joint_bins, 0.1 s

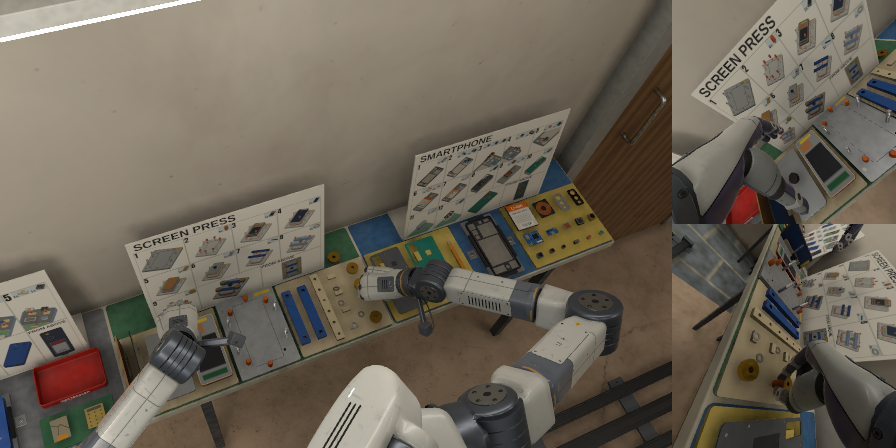R joints 42 69 -76 107 72 -22 -43, 489 -273 33, 36 -9 -93, 33 94 4, 0, tips 15 35 124, 16 57 126, 7 44 65, -10 41 58, -21 41 52. L joints 35 41 -44 128 31 -90 47, 480 150 172, 0 0 -100, -99 17 0, 96, tips 15 12 123, 21 -106 124, 4 -106 125, -13 -107 122, -28 -104 102. Torso joints 813. Base. Camera -12 158 1404, 44 -27 -86, -40 -91 8

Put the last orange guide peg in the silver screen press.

126 126 132 134 108 122 150 0 128 128 128 128 128 128 128 129 128 127 129 128 128 128 128 128 128 128 128 128 128 128 255 128 128 128 128 128 128 128 128 128 128 128 128 128 128 128 128 128 128 128
